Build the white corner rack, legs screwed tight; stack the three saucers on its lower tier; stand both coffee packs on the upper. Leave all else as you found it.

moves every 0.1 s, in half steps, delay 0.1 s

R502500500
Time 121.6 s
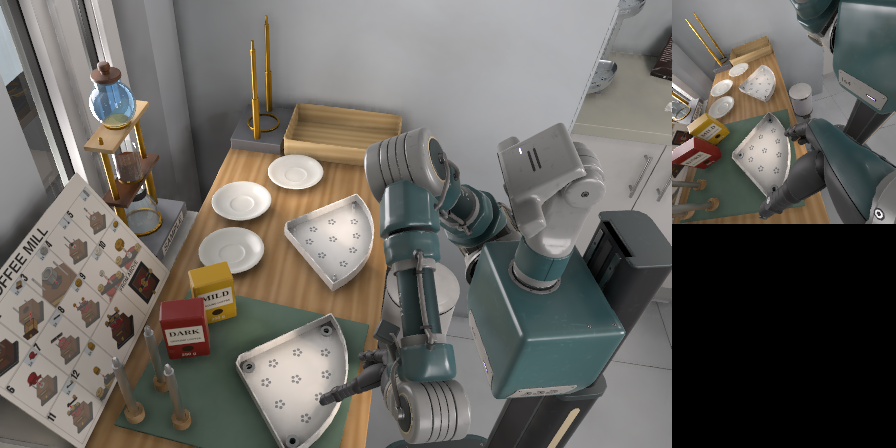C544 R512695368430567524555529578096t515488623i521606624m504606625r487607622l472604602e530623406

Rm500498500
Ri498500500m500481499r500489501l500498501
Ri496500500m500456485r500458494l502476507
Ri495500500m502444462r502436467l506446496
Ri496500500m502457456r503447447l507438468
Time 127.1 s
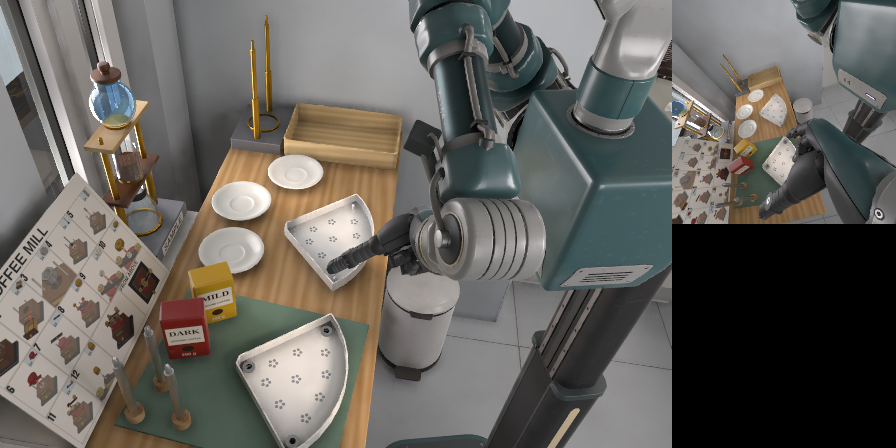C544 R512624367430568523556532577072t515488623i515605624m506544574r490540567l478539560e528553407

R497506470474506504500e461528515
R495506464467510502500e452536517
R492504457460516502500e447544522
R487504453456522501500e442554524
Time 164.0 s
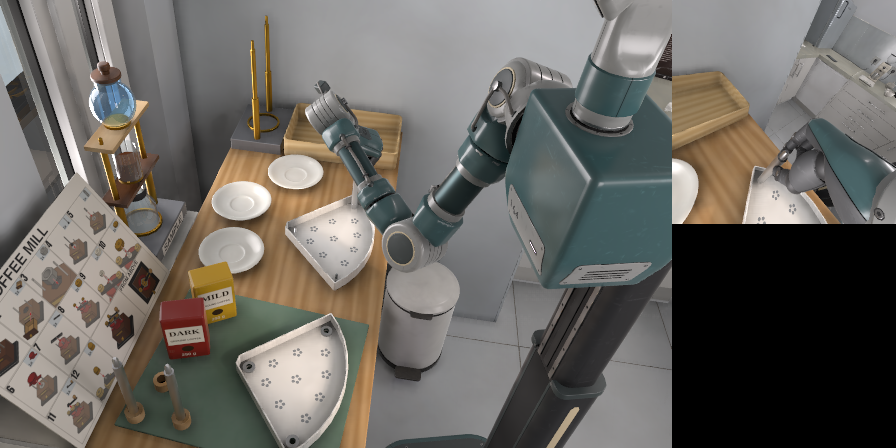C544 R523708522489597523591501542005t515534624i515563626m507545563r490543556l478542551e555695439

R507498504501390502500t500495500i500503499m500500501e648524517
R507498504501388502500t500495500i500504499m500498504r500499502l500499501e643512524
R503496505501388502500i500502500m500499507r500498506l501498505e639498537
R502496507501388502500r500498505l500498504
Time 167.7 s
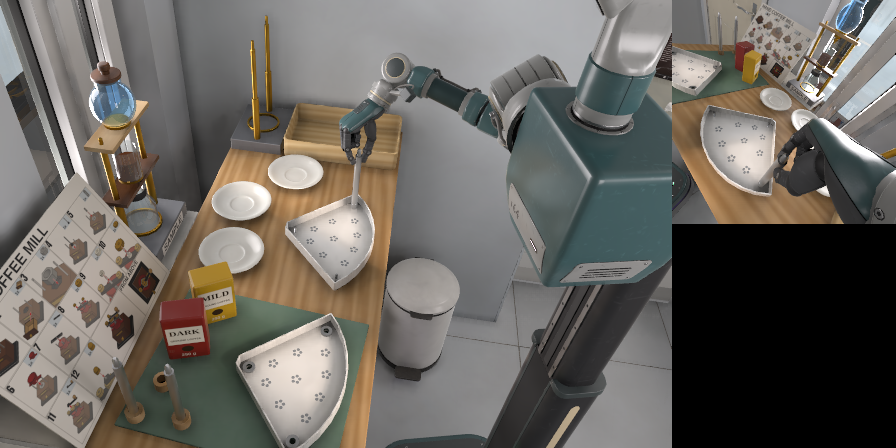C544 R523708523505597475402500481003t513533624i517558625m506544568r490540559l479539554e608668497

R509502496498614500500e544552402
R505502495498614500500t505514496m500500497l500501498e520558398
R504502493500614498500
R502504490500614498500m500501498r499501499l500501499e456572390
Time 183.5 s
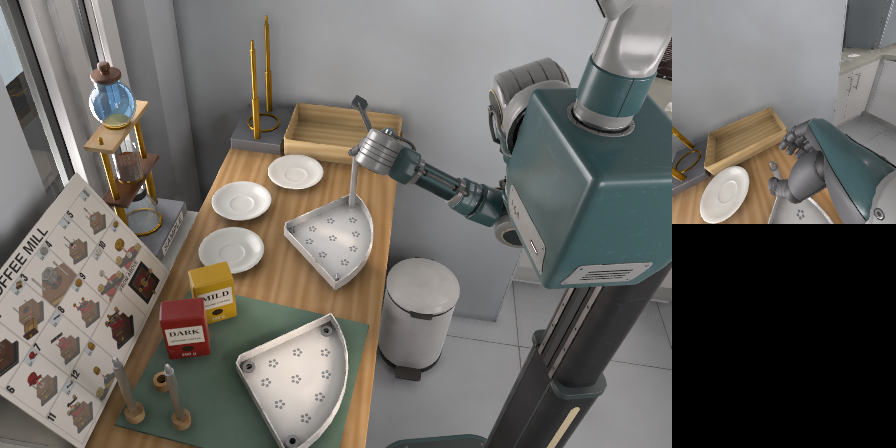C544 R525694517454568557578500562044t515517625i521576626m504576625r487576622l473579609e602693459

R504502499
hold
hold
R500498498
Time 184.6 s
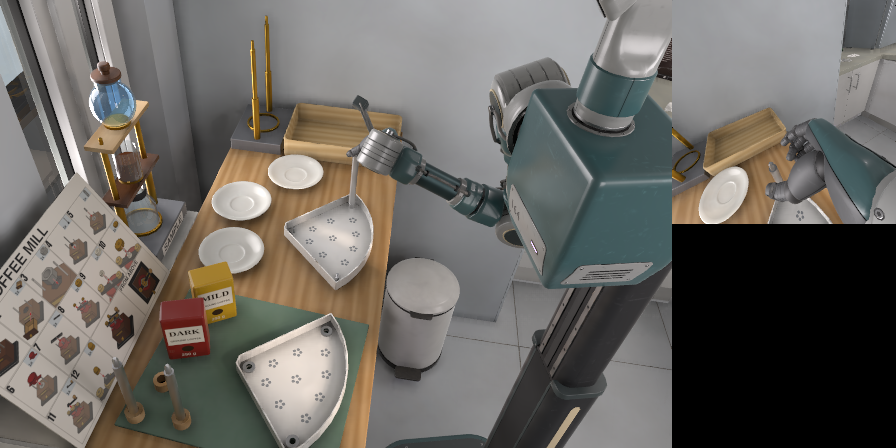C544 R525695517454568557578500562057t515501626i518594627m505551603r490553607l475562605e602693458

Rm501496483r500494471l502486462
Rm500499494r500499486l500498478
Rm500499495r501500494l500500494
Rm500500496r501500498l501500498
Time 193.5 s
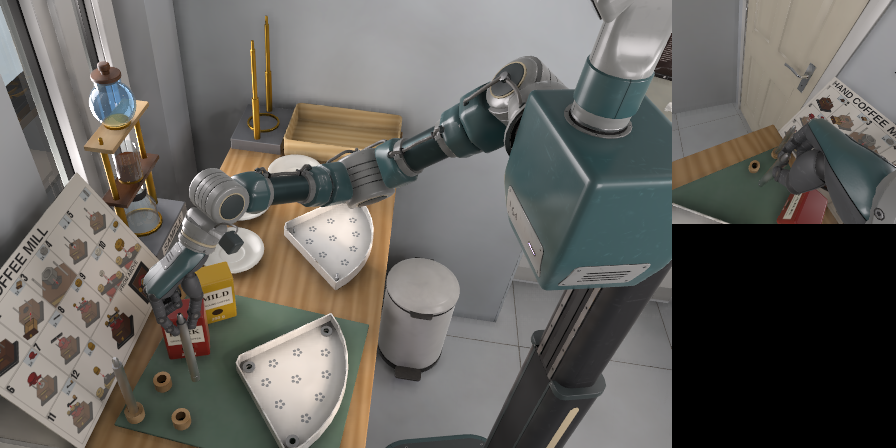C544 R448694392513596477412501452003t515534624i516559626m506545563r490541557l478542551e523673462

R553500617500486500500t503516495r500502499
R557500618502486500500
R557500616502486500500
R559500616500488500500
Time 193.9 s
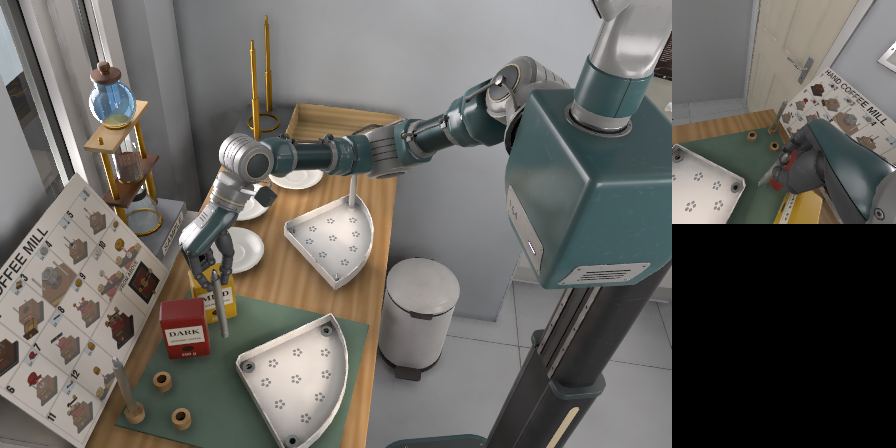C544 R459694419515597479418500443003t516534624i516559626m506545563r490543556l478542551e538671487

R561500617500488500500
R564500615500488500500
R564498613500490500500
R566498612500490500500
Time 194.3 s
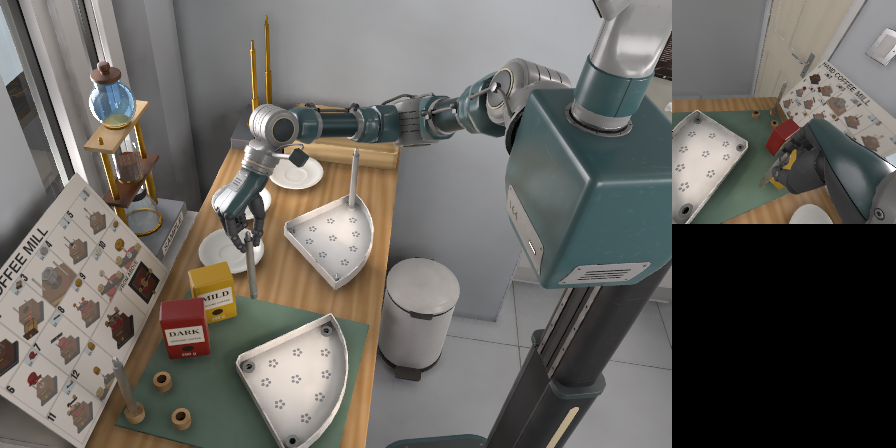C544 R470695440516596479422500438003t516534624i516559626m506545563r490543556l478542551e550666500

R568496612500490500500
R569496610502490499500
R571496611502490499500
R573496609500492498500
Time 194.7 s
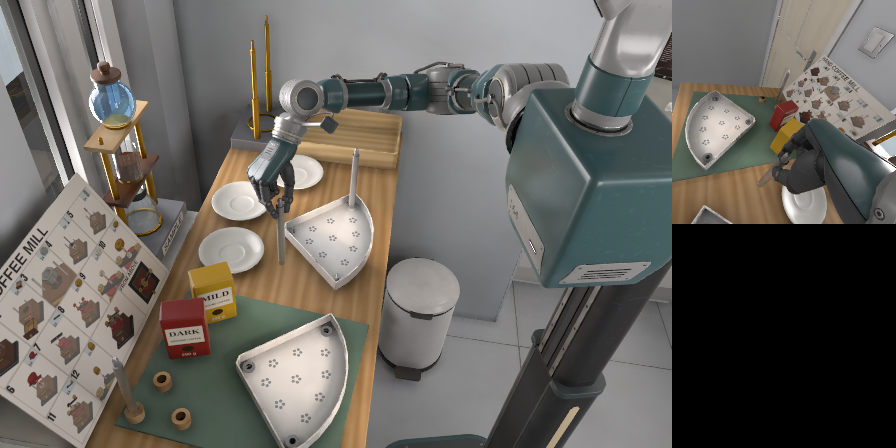C544 R483694463517597481426500433003t516534624i516559626m506545563r490543556l478542551e567654513

R574494608500492498500
R575494604500492498500
R569498594500492498500
R560506581500494498500
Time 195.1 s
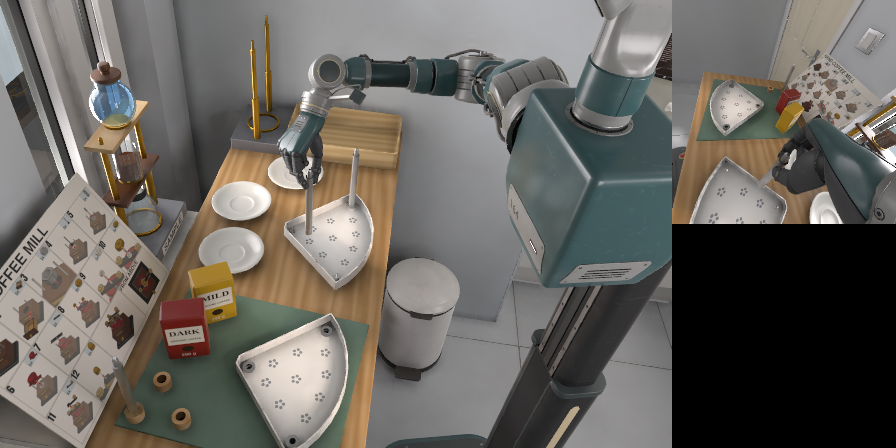C544 R499693487518597481431499428003t516534624i516559626m506545563r490543556l478542551e586649516

R544516561502494499500
R526530536
R510534517
R503522505500500500500
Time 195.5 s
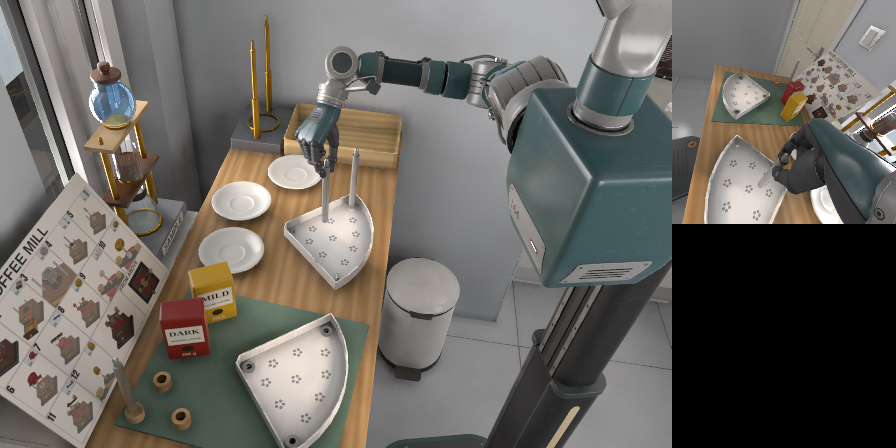C544 R504697496519597483433500426003t516534624i516559626m506545563r490543556l478542551e590651515

hold
hold
hold
Re496516491
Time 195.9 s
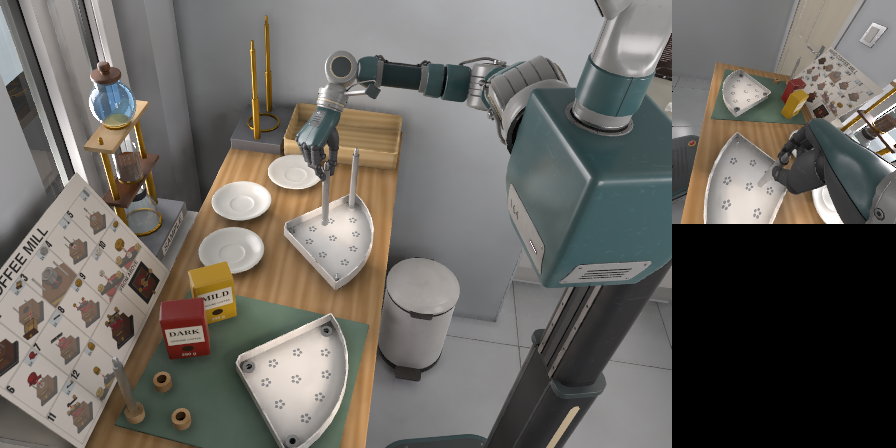C544 R504698496519597482433500426003t516534624i516559626m506545563r490543556l478542551e590652514

Re493538480
Re491552471
R503500497e488546472
Re492526483
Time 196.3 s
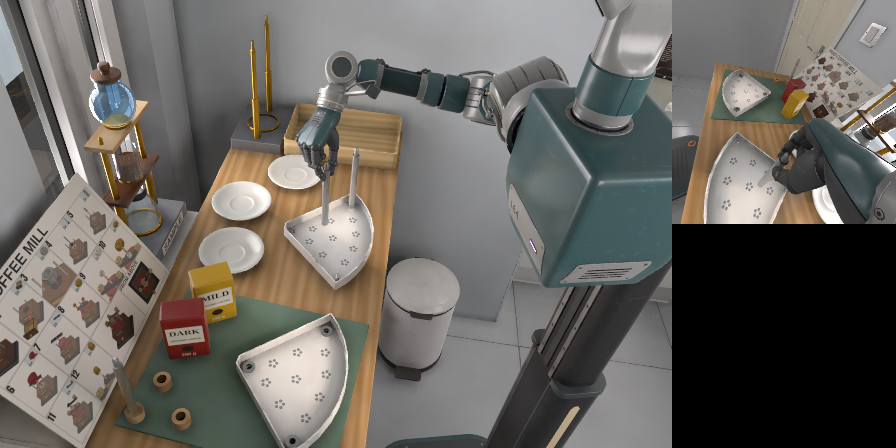C544 R504698496519597482432500426003t516534624i516559626m506545563r490543556l478542551e589658511

hold
hold
hold
R482500499
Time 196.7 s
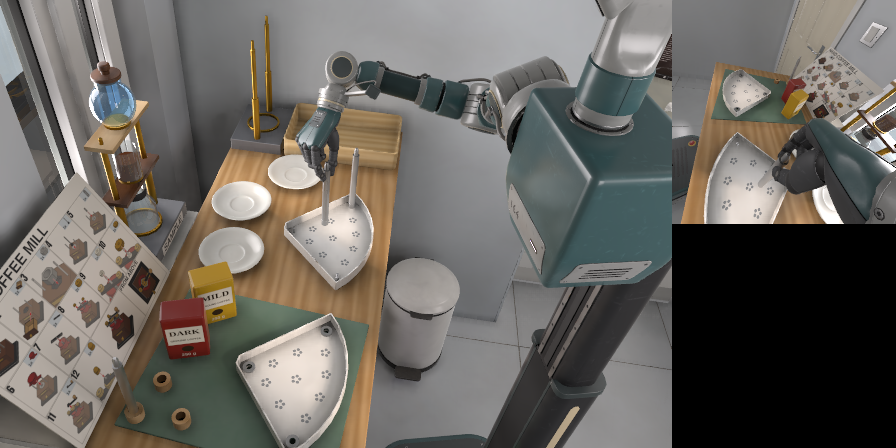C544 R504698496519597483433500426003t516534624i516559626m506545563r490543556l478542551e588661509

R462502503
R449502506500500502500
R447504505
R448504503499500504500
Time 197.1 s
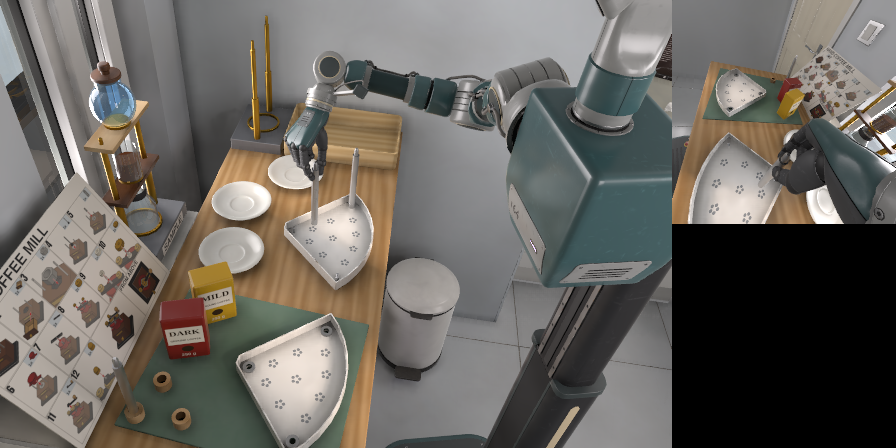C544 R495699497518597482433499426003t516534624i516559626m506545563r490543556l478542551e580660510

R451504504
R463508501
R477514500
R490512498
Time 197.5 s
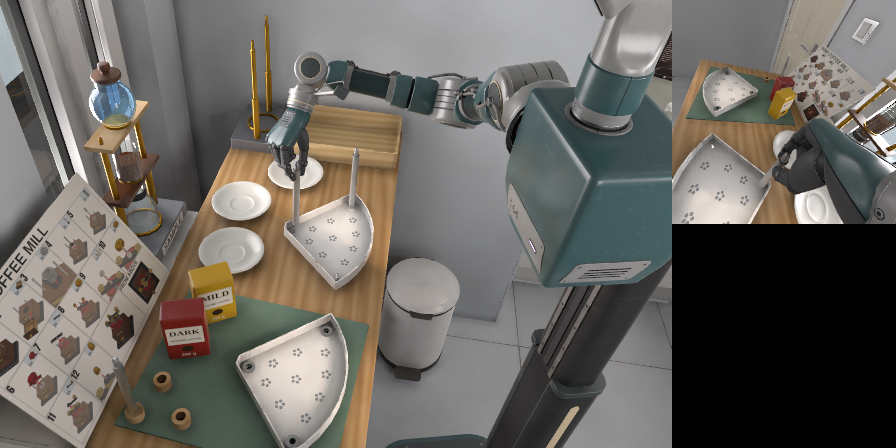C544 R487702498518597482433498426003t516534624i516559626m506545563r490543556l478542551e572660510

hold
hold
hold
hold
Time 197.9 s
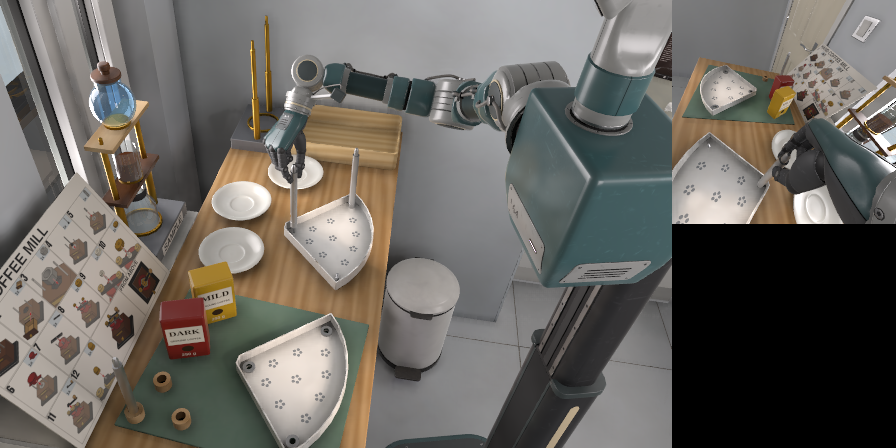C544 R486702498517597482433498426003t516534624i516559626m507545563r490543556l478542551e571660510

R502498499
R504500499
R506502501
R504506501
R502508499
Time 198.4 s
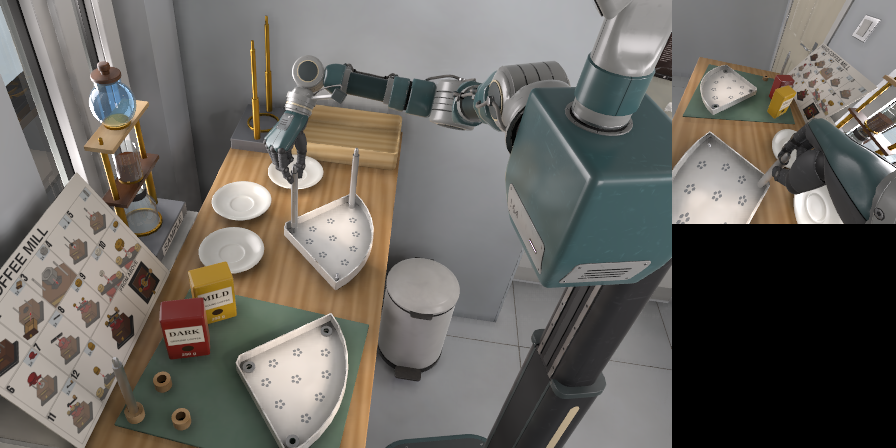C544 R487703499517597482433498426003t516534624i516559626m506545563r490543556l478542551e572660510

R503508497
R502508499
R502510499
R502510499
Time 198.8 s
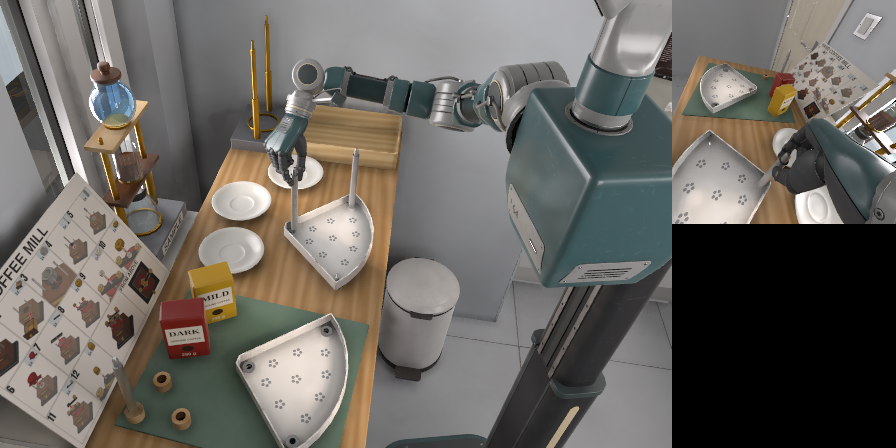C544 R487705499517597482433498426003t516534624i516559626m506545563r490543556l478542551e571661509

R503508497
R503508497
R503508497t504516495
R504508499
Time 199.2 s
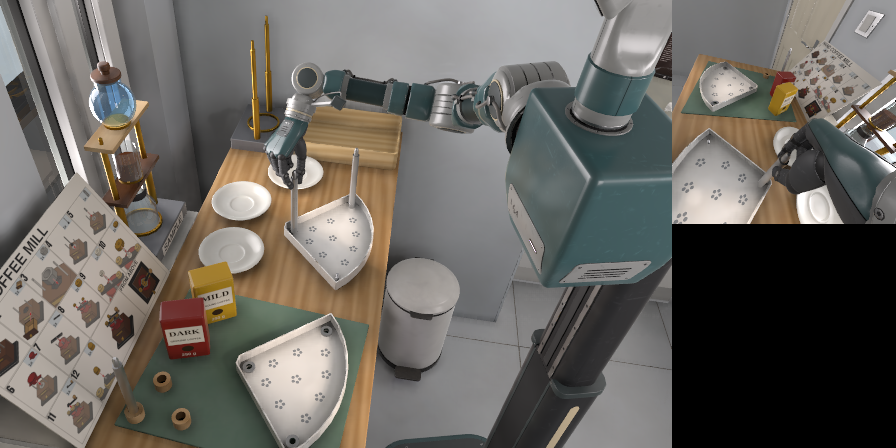C544 R487707499517597482433498426003t516534624i516559626m506545563r490543556l478542551e571662508

R504506499
R504510499
R502498499
hold
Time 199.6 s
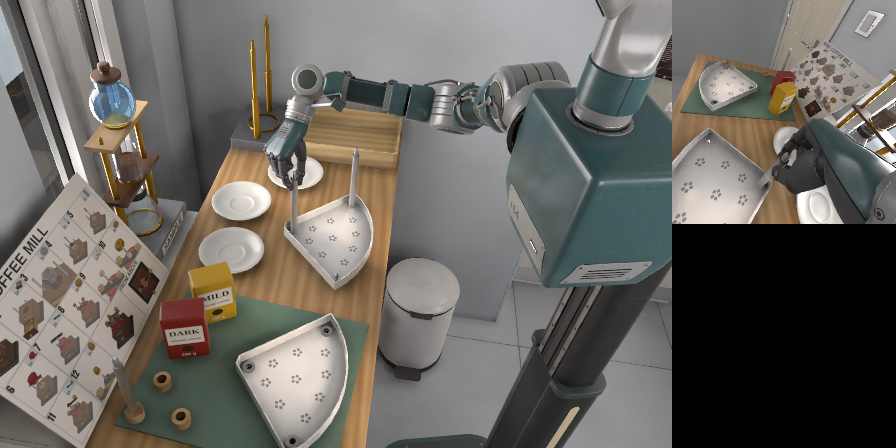C544 R486708499517597482433498426003t517534624i516559626m506545563r490543556l478542551e571662508

hold
hold
hold
hold
R506498500500522500500
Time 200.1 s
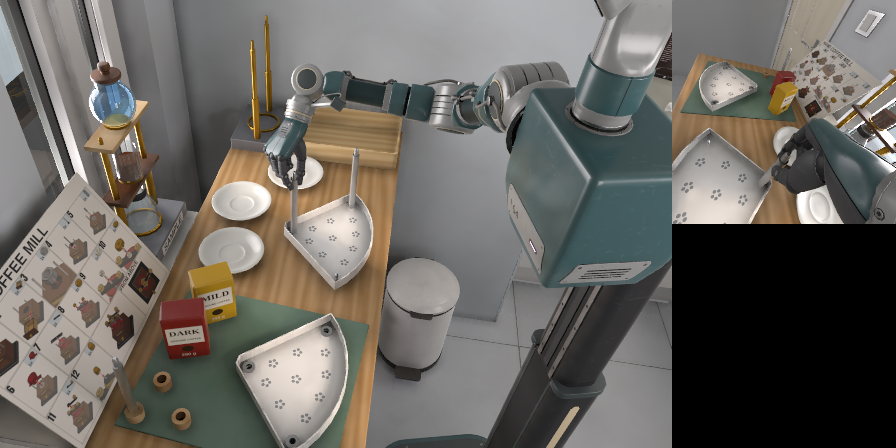C544 R486707499517597482433498426003t517534624i516559626m506545563r490543556l478542551e571662508

R508496502500546500500
R510498502500576500500t501516495
R510498502500598500500
R512500501500612500500e594540456
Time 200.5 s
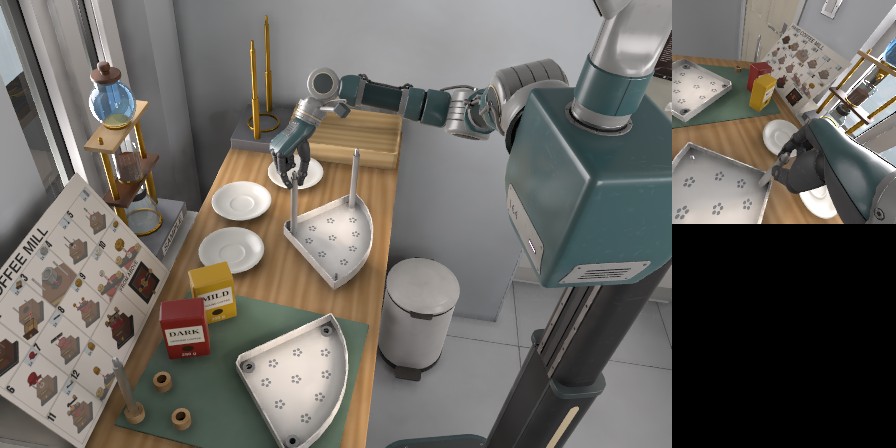C544 R487707499509597477410498456003t516534624i516559626m506545563r490543556l478542551e580664507

R512500501500616498500e577550439
R511502499500616498500e551564422
R509504496500616498500e520578404
R510504494500616500500e489588390
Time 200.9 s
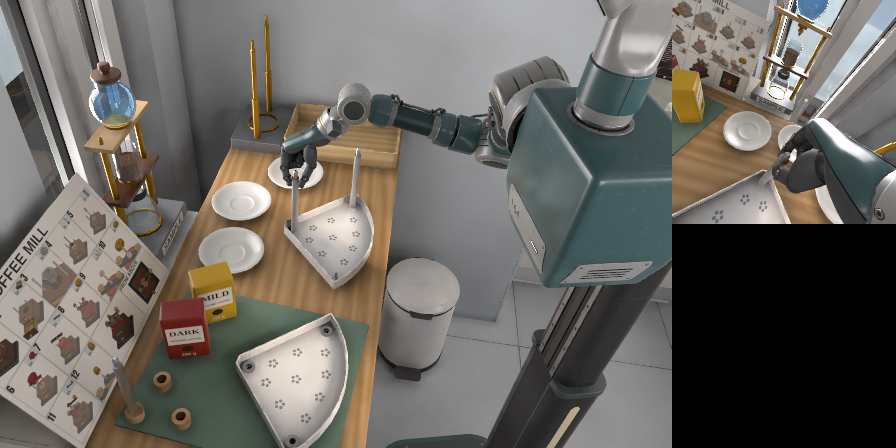C544 R487707499488597478409498541003t517535624i517560626m506545563r490543556l478542551e596678491

R510504492500616498500e460584380
R508504492500616498500e433574382
R507506489499614496500
R507506489499614496500
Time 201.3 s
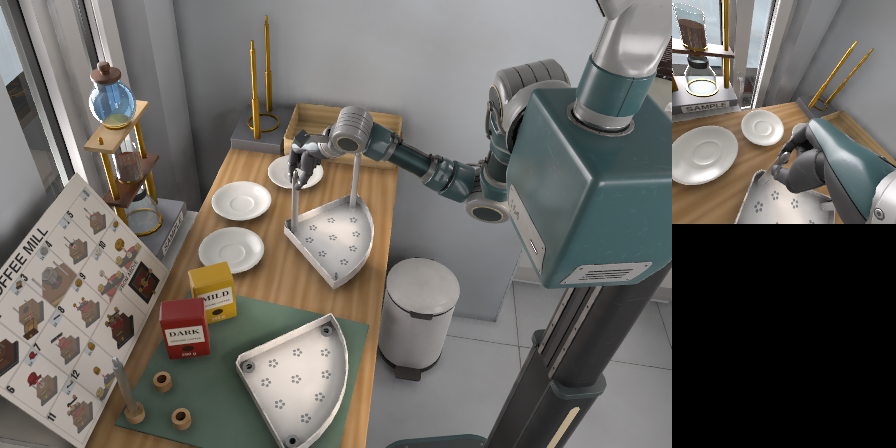C544 R487707499475597493465498594003t518534624i517560626m506545563r490543556l478542551e585693468

R505506487499616496500
R503506486499616496500e377508417
R503504486499616496500t499515495i502483494e373492433
R502504486499616498500e366478427
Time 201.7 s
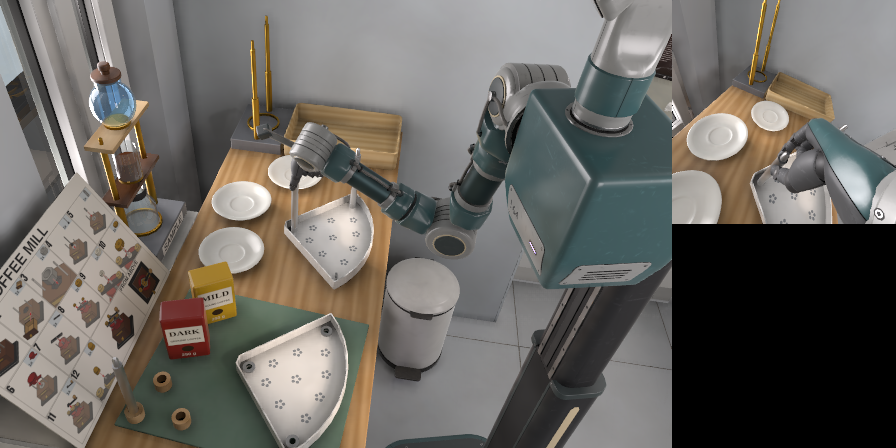C544 R487707499476597510533499594003t519534624i517559626m506545563r490543556l478542551e568696454

R501504488499614498500e353458397
R500504485499598496500e360442394
R500504484499578496500t497517494e382436418
R502502486499546498500e430456457
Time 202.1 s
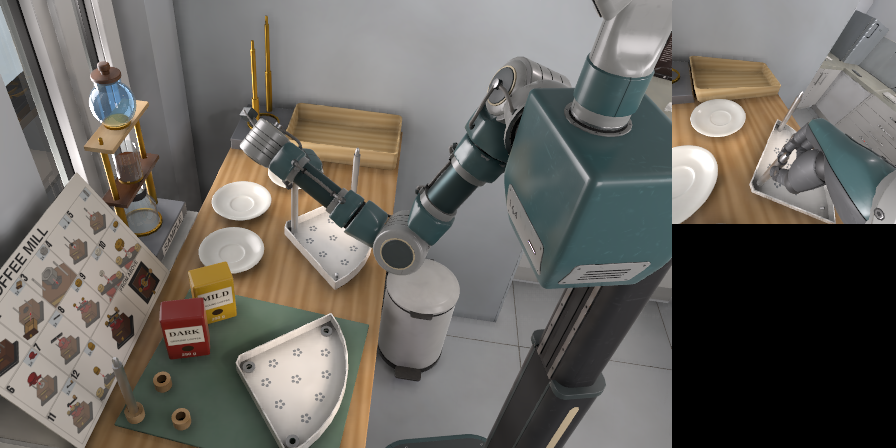C544 R487707499489597523588499548004t519533625i517558625m507545563r490543556l478542551e541689436

R502502490499520498500
hold
hold
R502504492500498502500t498513496i501489496
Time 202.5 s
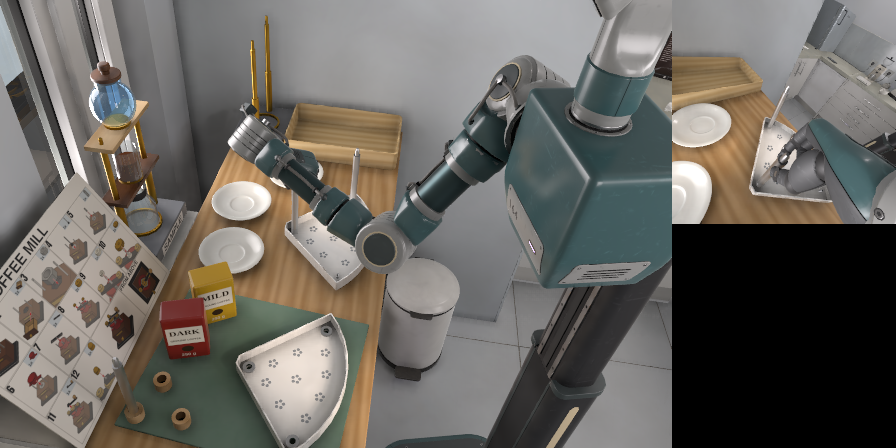C544 R487707498493597524594498535004t518532625i517557625m507545563r490543556l478542551e532684430

R501504494500494502500t499504499i500496499e507506504
R501502494499472504500t500499500i500501500e536526520
R503502497498446501500t500498500e571544539
R504502501500418502500t500498500i500501500e599552542
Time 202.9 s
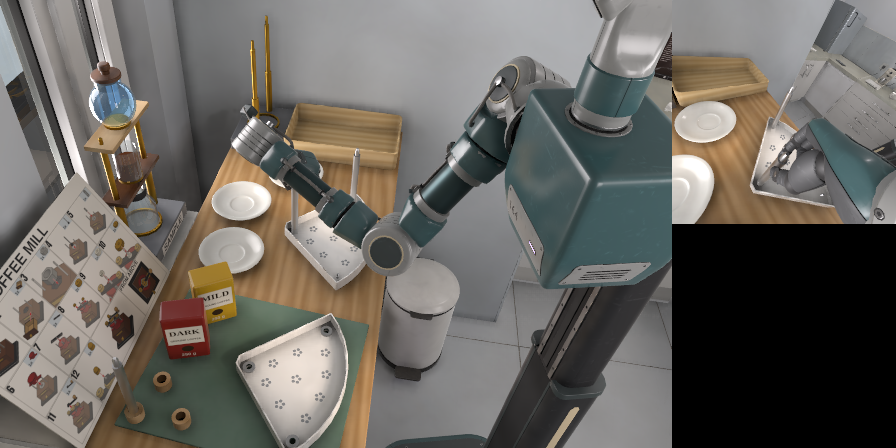C544 R487707498487597522586500551006t519531625i516560626m507545563r490543556l478542551e539689433

R505500503500398502500t500497500i500501500e613548543
R503498503500390502500t500495500i500506500m500500502r500499501l500499501e621540551
R503496505500388502500t498498500i499506499r500500503e624528571
R502496507500388502500t497499500m500499507r500498506l501498505e632508614
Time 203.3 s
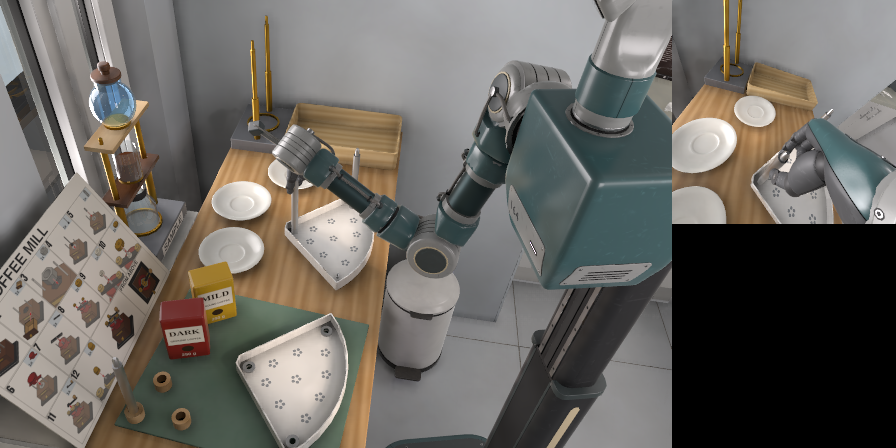C544 R487707498477597510539500592012t518527625i516563626m507545564r490543556l478541551e557695440

R502498507500388502500i499502500m500499504r500499504l501499503e630492628
R500498506500388502500m500499507r500498506l500500504
R499496506499388504500i500499500m500500505r500499505l500499504e597462612
R497494505499388504500m500500505r500498503
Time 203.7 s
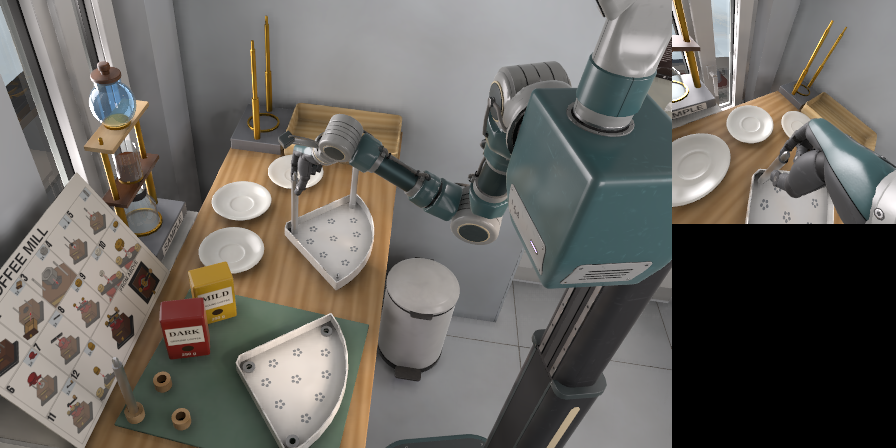C544 R487708498478597488453500589013t516527625i515567626m507543571r490540564l478540556e586693468

R497494505500390502500r500500502l501499503
R497494505500390502500
R495494505497390503500
R493496504497388503500e479422600
